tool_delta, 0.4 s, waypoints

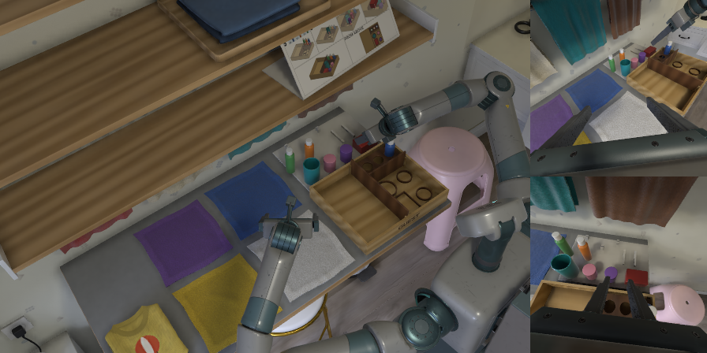R 217 1435 1307, -34 80 49, 83 0 57, 40. L -40 1359 937, 4 70 72, 100 0 -6, 128. Base. Camera 1588, -7 78 63, 100 8 0

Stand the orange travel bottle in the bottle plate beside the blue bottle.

R581373578500501500500 L500500500500500500500 B500500500
